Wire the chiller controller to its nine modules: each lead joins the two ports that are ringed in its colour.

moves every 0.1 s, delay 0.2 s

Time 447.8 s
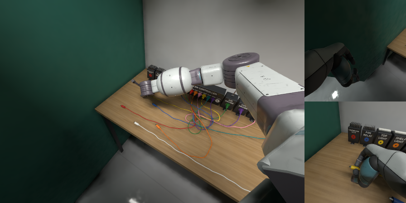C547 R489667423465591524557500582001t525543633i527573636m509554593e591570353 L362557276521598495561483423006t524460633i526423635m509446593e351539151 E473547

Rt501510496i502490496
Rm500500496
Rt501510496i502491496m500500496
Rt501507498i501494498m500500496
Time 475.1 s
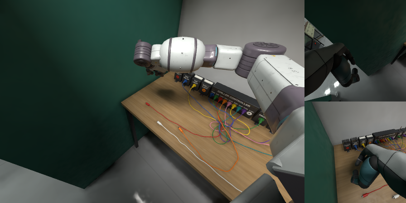C547 R507616414477587543597516521006t524540633i527578635m509554592e600559352 L362557277521598495561483423006t524460633i526423635m509446593e351539151 E473547

R497515480501488496500
R497518474501484496500
R496521471501483495500
R496522471501483495500
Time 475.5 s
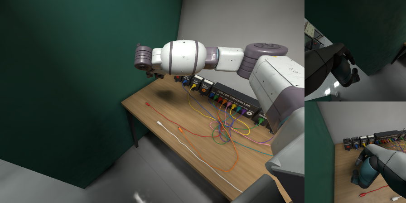C547 R507621409475588541594511532006t524540633i527578635m509554592e603560351 L362557277522598495561483423006t524460633i526423635m509446593e351539151 E473547

R495523472501483495500
R495524473500483496500
R495529473500483496500
R494533476500484496500
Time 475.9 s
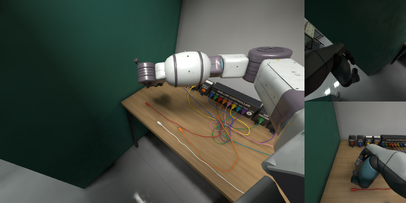C547 R505630397472589536584505554006t524540633i527578635m509554592e607562349 L362557277522598495561483423006t524460633i526423635m509446593e351539151 E473547

R495537483500488497500
R495539491500492498500e495512500
R495539498
R495537502
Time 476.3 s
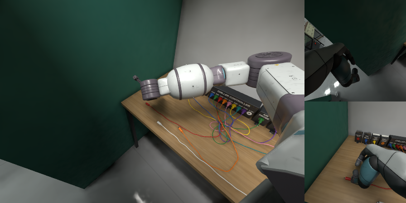C547 R502644388470591530572501570006t524540633i527578635m509554592e608567348 L362557277521598495561483423006t524460633i526423635m509446593e351539151 E473547

R496530503
R498522502
R499511501
hold
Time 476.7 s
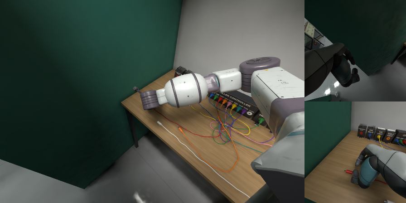C547 R501658388470591529570500571006t524540633i527578635m509554592e604572348 L362557276521598495561483423006t524460633i526423635m509446593e351539151 E473547

hold
R495506505500499500500
R490512509500497500500
R490515509
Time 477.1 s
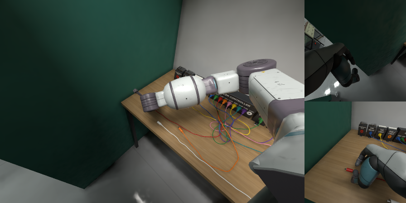C547 R500660389470591529570500571006t524540633i527578635m509554592e603573348 L362557277521598495561483423006t524460633i526423635m509446593e351539151 E473547

R493513506500498500500
R497512503
R499510501
R500506500
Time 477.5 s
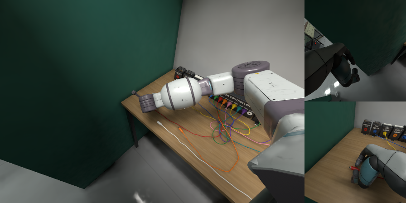C547 R497666392469591528568500573006t524540633i527578635m509554592e600576348 L362557276521598495561483423006t524460633i526423635m509446593e351539151 E473547

hold
Rt500499501
hold
Rt500500501i500498500
Rt499504501i500495500
hold
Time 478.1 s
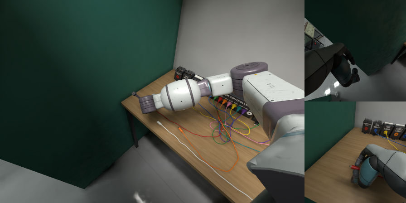C547 R497667392469591528568500573006t525540633i527577635m509554592e600577348 L362557277521598495561483423006t524460633i526423635m509446593e351539151 E473547

Ri500495500
Rt500498500i500499500
Rt500502498i500497498m500500499
Rt501506497i502493496m500500496
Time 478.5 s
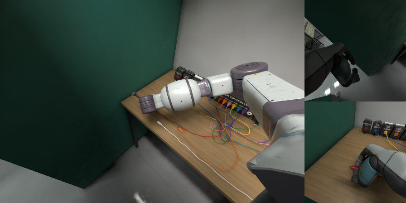C547 R497667392469591528568500573001t524543633i527573636m509554592e600577349 L362557277521598495561483423006t524460633i526423635m509446593e351539151 E473547

Rt501510496i502491495
Rm500500496
Rt501510496i501491496m500500496
Rm500500496
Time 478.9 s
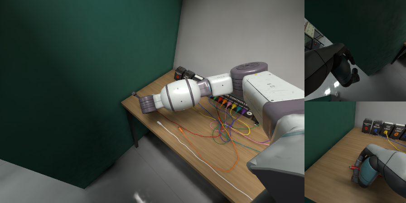C547 R497667392469591528568500573000t525543632i528571634m509555589e600577348 L362557276521598495561483423006t524460633i526423635m509446593e351539151 E473547

Rm500500496
Rm500500496
hold
Rm500500496
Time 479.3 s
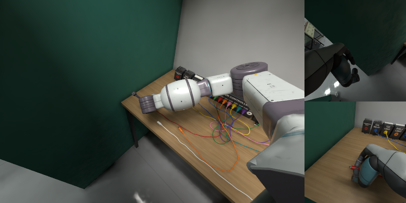C547 R497667392469591528568500573000t525544632i527571634m509555584e600577348 L362557276521598495561483423006t524460633i526423635m509446593e351539151 E473547

R500496500
R500491500
R500483500t501508497i502492496m500501498
R500477500t501505498i501496498e504487502
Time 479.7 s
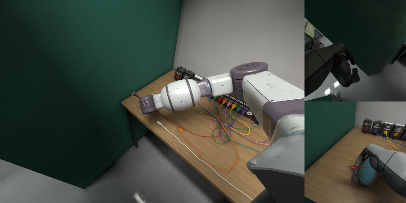C547 R497666392469591528568500573000t525544632i527571635m509555580e600576348 L362557276521598495561483423006t524460633i526423635m509446593e351539151 E473547

R500472501t500503499e504485502
R500473500i500496499e505486501
R500482500
R500493500500500500500
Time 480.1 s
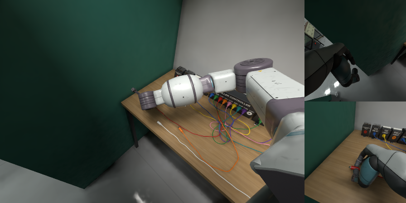C547 R497657392469591529568500573000t524543632i527571635m509556578e602571349 L362557277521598495561483423006t524460633i526423635m509446593e351539151 E473547

Rt501505499i501495498
hold
hold
R503496504500504501500
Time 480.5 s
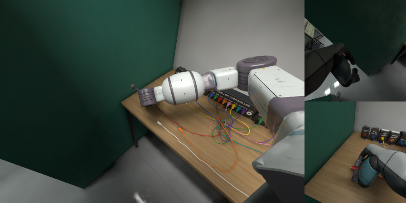C547 R497654392469591529568500573000t524543633i527571636m509556578e602570349 L362557277521598495561483423006t524460633i526423635m509446593e351539151 E473547

R506491508500508502500
R511486513500513503500
R514482517500516504500
R515480519499518505500
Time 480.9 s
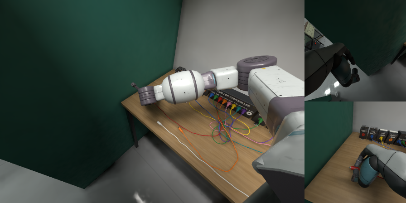C547 R498651394469590531573502568000t524544633i527571636m509556578e603570349 L362557277521598495561483423006t524460633i526423635m509446593e351539151 E473547

R515480520499519505500t501506498i501494497
R515480519499519504500t501507497i501493496
R515480519500519504500t501508496i501492495
R515481520500519504500t502509496i502491495
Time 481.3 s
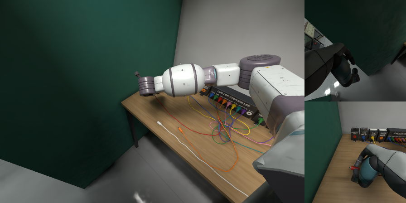C547 R505643402472588538588508547000t524544633i527571636m509556578e603568349 L362557277521598495561483423006t524460633i526423635m509446593e351539151 E473547

R516484520500518504500t502510496i502490495
R516487521500518504500t502511495
R516489521500519505500i502489494
R517493522500519504500
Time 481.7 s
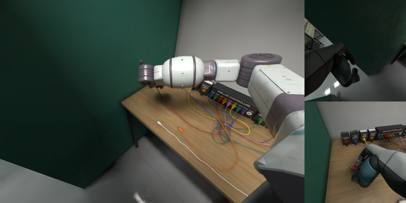C547 R511636411477587544596514523000t524544633i527571635m509556578e603567350 L362557277521598495561483423006t524460633i526423635m509446593e351539151 E473547

R517496522501519504500e494498503
R517500523502518504500
R518503524502518504500
R519509525502519503500
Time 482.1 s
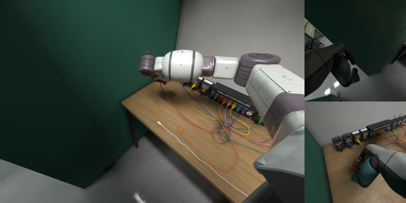C547 R519633421485585551598521494000t524544633i527571635m509556578e601567351 L362557277521598495561483423006t524460633i526423635m509446593e351539151 E473547

R520513526502519503500
R520517527503518503500
R521520527503518503500
R521522527503519503500
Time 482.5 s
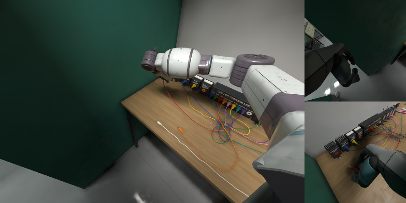C547 R527637430494583555593525472000t524544633i527571635m509556578e596570351 L362557277521598495561483423006t524460633i526423635m509446593e351539151 E473547

R521523526502519504500
R520526525501518505500
R520528523499517507500
R520528522497516508500
